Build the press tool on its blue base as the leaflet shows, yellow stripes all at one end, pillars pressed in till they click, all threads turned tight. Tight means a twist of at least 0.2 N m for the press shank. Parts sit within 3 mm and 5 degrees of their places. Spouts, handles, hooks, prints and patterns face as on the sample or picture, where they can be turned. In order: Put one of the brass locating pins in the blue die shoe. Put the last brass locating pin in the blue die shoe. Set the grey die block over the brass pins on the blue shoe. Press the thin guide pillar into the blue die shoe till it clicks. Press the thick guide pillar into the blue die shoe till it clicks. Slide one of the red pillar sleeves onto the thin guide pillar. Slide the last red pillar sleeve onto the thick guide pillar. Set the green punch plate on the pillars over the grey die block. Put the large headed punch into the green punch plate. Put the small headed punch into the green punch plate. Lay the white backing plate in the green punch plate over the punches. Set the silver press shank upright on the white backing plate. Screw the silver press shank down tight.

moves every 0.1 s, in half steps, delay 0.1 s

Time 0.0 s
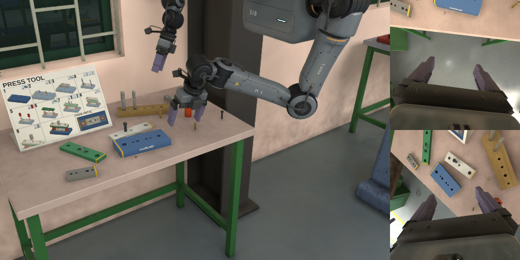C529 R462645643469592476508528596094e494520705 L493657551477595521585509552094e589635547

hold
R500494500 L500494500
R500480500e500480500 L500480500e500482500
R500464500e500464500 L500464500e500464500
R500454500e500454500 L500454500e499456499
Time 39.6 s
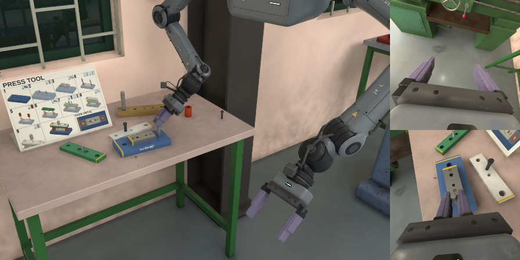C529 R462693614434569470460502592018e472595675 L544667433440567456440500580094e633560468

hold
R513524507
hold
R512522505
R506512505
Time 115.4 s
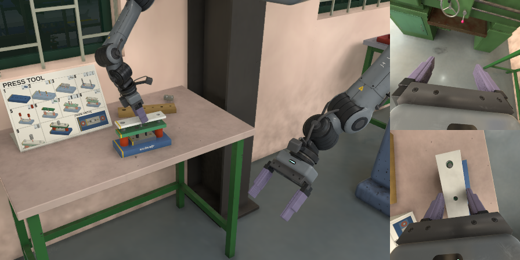C529 R449684607530594517548500412054e449571646 L544651433441567456440500580094e633544468

R499526501
R500518500
R497508500
hold
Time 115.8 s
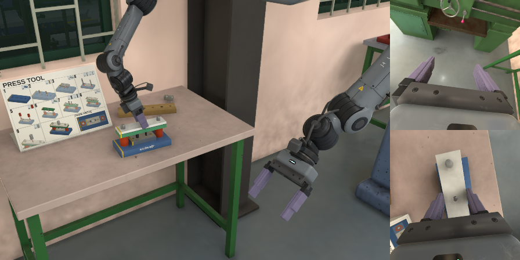C529 R449689607530594517548500412054e450574644 L544651433441567456440500580094e633544468

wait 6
R500500500500500500510
hold
hold
hold
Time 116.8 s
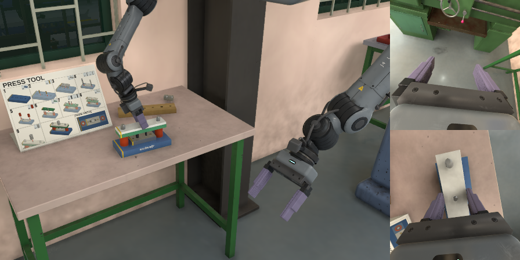C529 R449690607530594517548500412060e450574644 L544651433441567456440500580094e633544468

hold
hold
R500492503
R500470506500496500500
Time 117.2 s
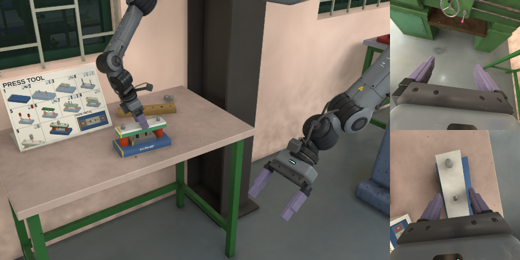C529 R449689607530594517548500412064e450573644 L544651433441567456440500580094e633544468

R504454520503488497489
R511454550504470493500
R518466581507454490500
R520490600509444490500
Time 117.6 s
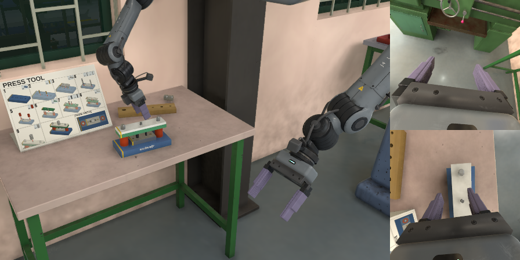C529 R451680617529592526566500425053e447567651 L544651433440567456440500580094e633544468

R519508604511440491500
R519516604511440491500
R517516605512440492500
R517516605515440495500
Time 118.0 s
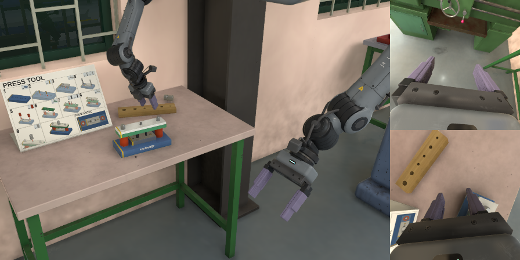C529 R455682641518587545593500463053e449566657 L544651433440567456440500580094e633544468

R517516603514440497500
R517514603515440498500
R516514604516440501500
R517516603513440501500e511498524
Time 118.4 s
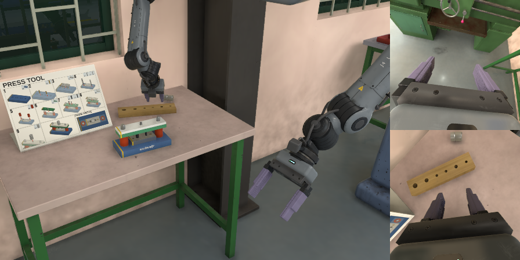C529 R459686664495581558600500508053e451567662 L544651433440567456440500580094e633544468

R516516604513440504500
R516514601513440507500
R519516601513440507500
R517516600512440508500
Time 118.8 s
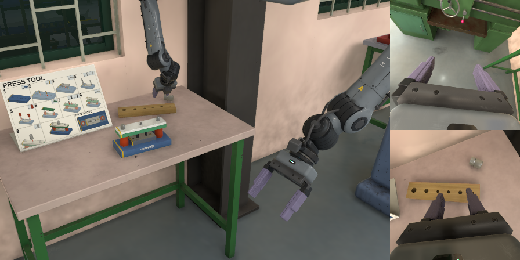C529 R462689684469575558588500547053e454567666 L544651433441567456440500580094e633544468

R517514600510440509500
R514512600510440509500e528548482
R514514600507440510500e552568485
R516518596506444511500e582578499
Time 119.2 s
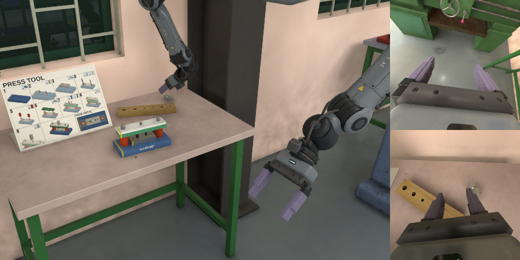C529 R465692707440567543558499582053e458573665 L544651433441567456440500580094e633544468

R515526576503452511500e606570521
R512538543500470506500e596548528
R505538518500486503500e572528522
R500522503
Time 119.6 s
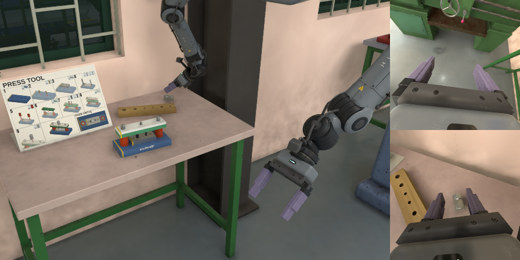C529 R468700721425562524530500595053e482589669 L544651433441567456440500580094e633544468

hold
hold
hold
R501520501500496497500
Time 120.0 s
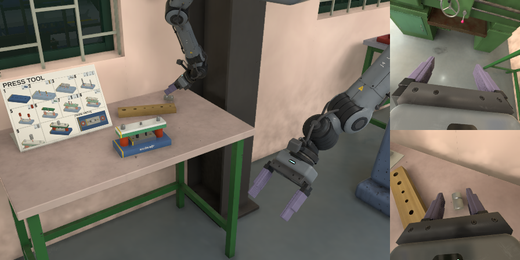C529 R468700721425562524530500595053e483590670 L544651433441567456440500580094e633544468

R500538503500492497500e560520512
R504540501e574520514
R503534503500498500500e572518507
R500524500e555514502
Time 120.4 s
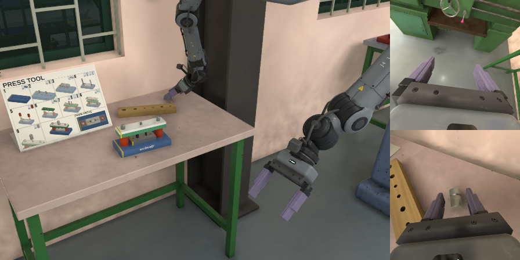C529 R468709721425562521526500597053e498594672 L544651433441567456440500580094e633544468

R501512501
R499504501
hold
hold
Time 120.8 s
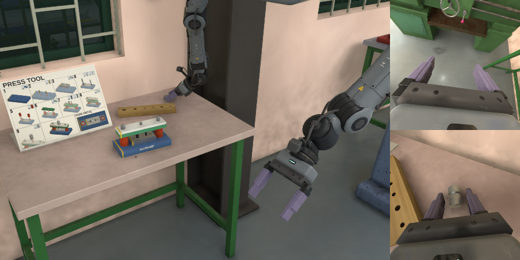C529 R468710721425562521526500597053e502595672 L544651433441567456440500580094e633544468

R500500500500500500463
hold
hold
hold
hold
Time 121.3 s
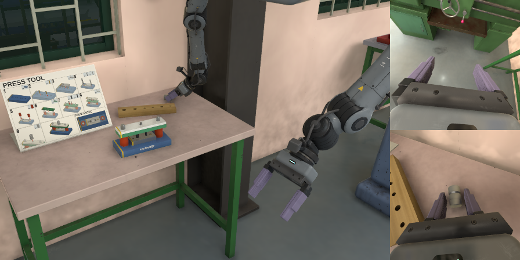C529 R468710721425562520526500597029e502595671 L544651433441567456440500580094e633544468

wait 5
R501500501
hold
hold
R500480497499500499500
R498458487496502496500e406462517
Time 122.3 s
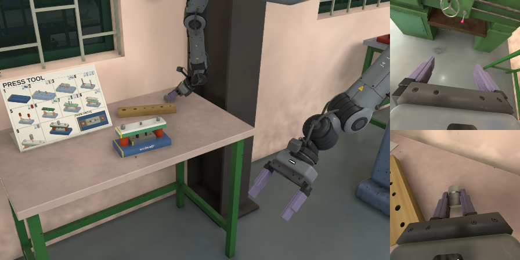C529 R469710721425563520526500597028e498594672 L544651433441567456440500580094e633544468

R486452465490508491500e389446518
R485458440481514482500e390436516
R484466417475518477500e400426520
R482470407472520474500e418416528
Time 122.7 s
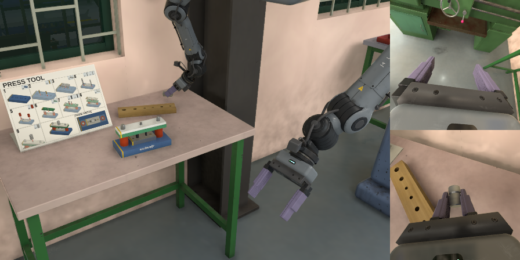C529 R467701711434572520534506594028e474580676 L544651433440567456440500580094e633544468

R478472396471520473500e429412527
R477472392468520473500
R477474392466522472500
R480474395468522470500
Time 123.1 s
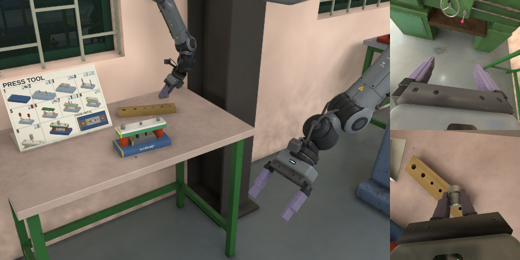C529 R463695689453587511551517584028e460562680 L544651433440567456440500580094e633544468

R480472392469520469500
R481472393470522470500
R480472395469522472500
R480472395468522470500
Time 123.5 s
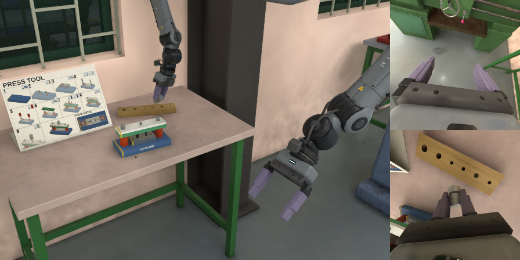C529 R459690669472596498566521572028e455550682 L544651433440567456440500580094e633544468

R480470395469522469500
R480470395470522470500
R481472396469522472500
R481472396469520472500
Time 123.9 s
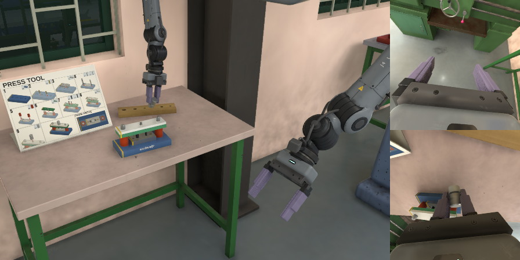C529 R454683643494597475583519552028e452543681 L544651433440567456440500580094e633544468

R480470398470520470500
R478470396470522470500
R480472398471522473500
R481476399471520473500e487524472
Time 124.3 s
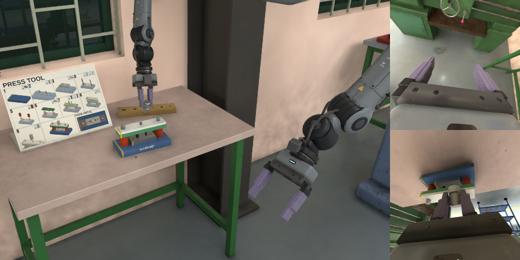C529 R450677620509588453594509534028e450545679 L544651433441567456440500580094e633544468

R485496421476516478500e490534469
R490522455487510488500
R499528486
R500514497
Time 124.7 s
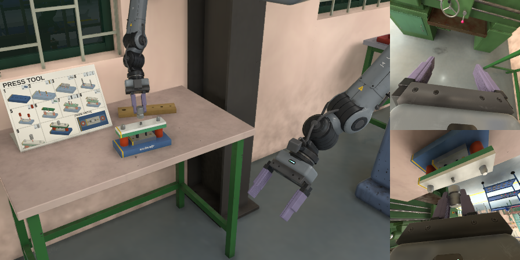C529 R448678606515579440597499524028e449552673 L544651433441567456440500580094e633544468

hold
hold
R501500501
R501508501
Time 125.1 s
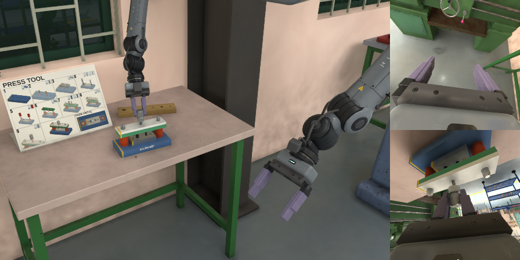C529 R448679606515579440597500524028e449552673 L544651433441567456440500580094e633544468

R501514501
R501516501
R500514503
hold
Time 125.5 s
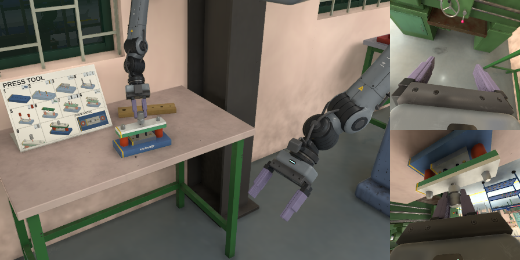C529 R448682606515579440597500524028e450555672 L544651433441567456440500580094e633544468

hold
hold
R500502500503500500517
hold
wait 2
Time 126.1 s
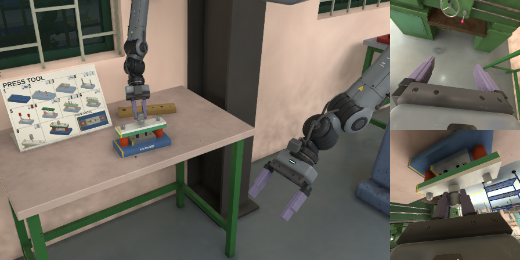C529 R448682606515579440597500524028e450555671 L544651433441567456440500580094e633544468

hold
hold
R500500500504494501500
R501500501509482502500
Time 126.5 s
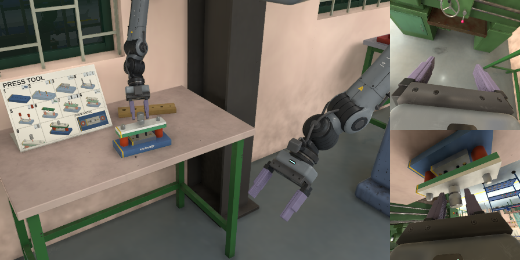C529 R448683606515579441597499524045e449555671 L544651433441567456440500580094e633544468

R503500500516464506500
R501500499522444512500
R501500499528430517500
R501500501529420524500
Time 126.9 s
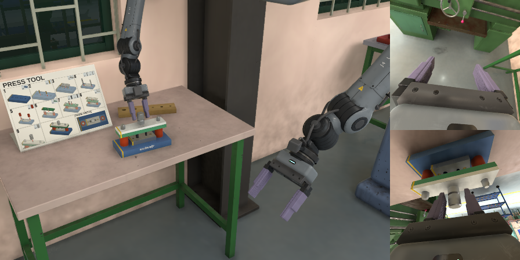C529 R448683606526588459584501554045e445553664 L544651433441567456440500580094e633544468

R501498501527416530500
R499498501523414534500e476494446
R497500500517418535500
R496500499511426535500
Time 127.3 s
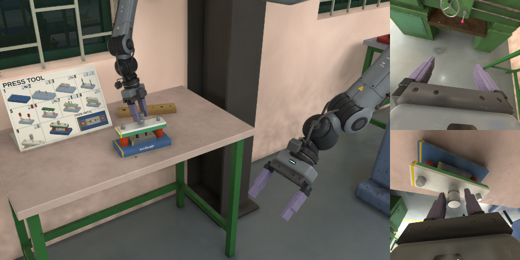C529 R448683606518598491535502594045e440553653 L544651433441567456440500580094e633544468

R500500500507440528500
R500498500501458520500
R499500499500476511500
R500500500
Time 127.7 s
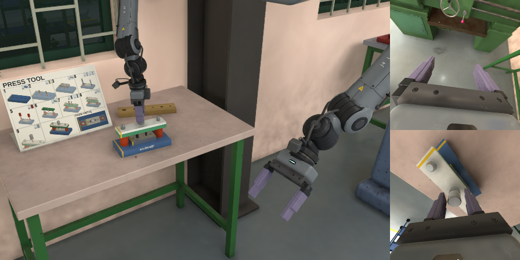C529 R448682606501600499495501600045e440552651 L544651433440567456440500580094e633544468

hold
hold
R500500500499460501500
R500500500499420501500e492490485
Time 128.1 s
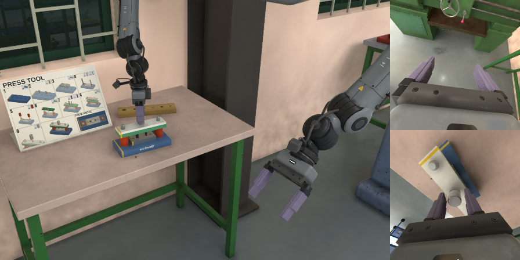C529 R448682606500600500489501599045e440552651 L544651433441567456440500580094e633544468

R500500500500408500500
R499500499500406500471
R500500500500406500500
R500500500500412500500e499498499
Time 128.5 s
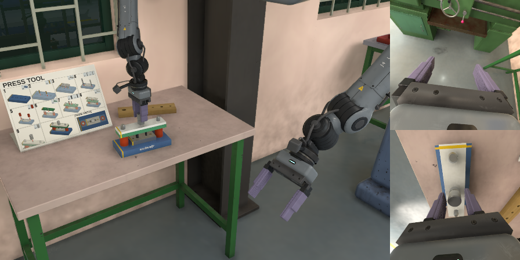C529 R448683606500600499427501568045e438550647 L544651433441567456440500580094e633544468

R500500500500446500500
R501500501500490500500
R500500500500542500500
R500500500500584500500
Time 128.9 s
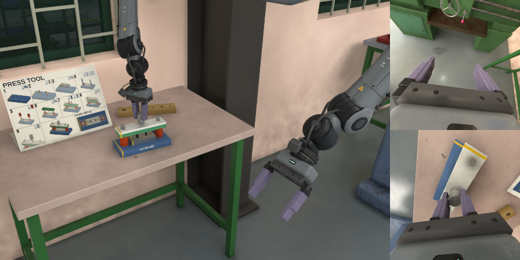C529 R448683606500600500412500547028e438551648 L544651433441567456440500580094e633544468

R500500500500602500500
R500500500499604499500
R499500501500604500500e506506511
R500500500500604500500
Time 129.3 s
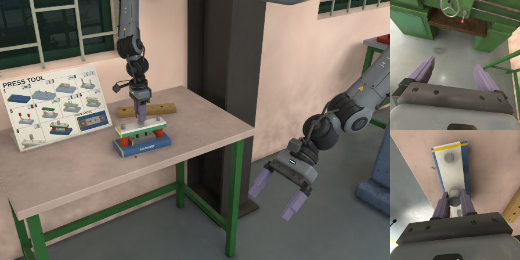C529 R448683606500600499469501595028e440553652 L544651433441567456440500580094e633544468

R499500501500604500500
R499500501499604499500
R499500501499604499500
R499500501501604499500e506506508
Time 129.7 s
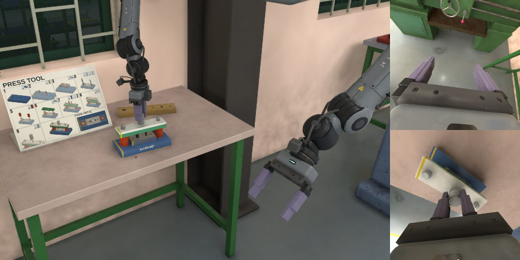C529 R448683606500600499546501589028e442555655 L544651433441567456440500580094e633544468

R499500501501604499500
R499500501499604499500
R500500503499604499500
R501500501501604499500
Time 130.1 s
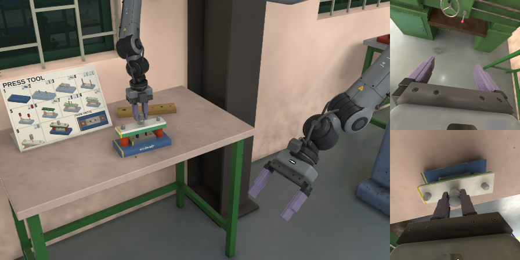C529 R448683606500600499596500529028e444557657 L544651433441567456440500580094e633544468

R501500501501604499500e505506507
R501500501499604499500
R501500501499604499500
R501500501499604499500
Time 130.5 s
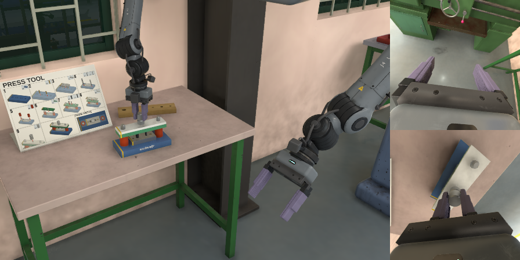C529 R448683606500600499592500460028e445559659 L544651433440567456440500580094e633544468

R501500501499604499500
R501500501499604499510e506504508
R503500500500604500500
R503500500500596500500
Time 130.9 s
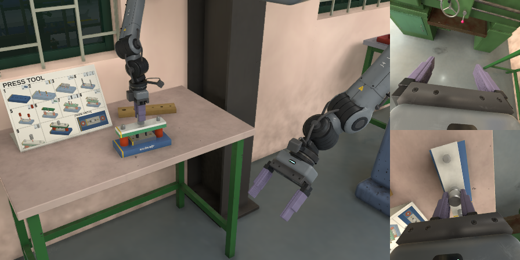C529 R448683606500600499535499406028e447561661 L544651432441567456440500580094e633544468

R503500500499560499500
R500500500497514500500
R499500499499458501500
R501500499499412501500
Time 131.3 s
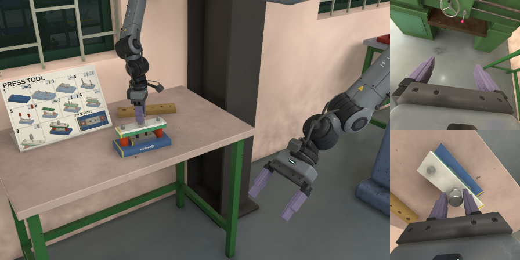C529 R448683606500600499496499400038e448562662 L544651433440567456440500580094e633544468

R501500499500394500500e488488489
R500500500500390500500
R499498499499390501500
R500500500500392500500
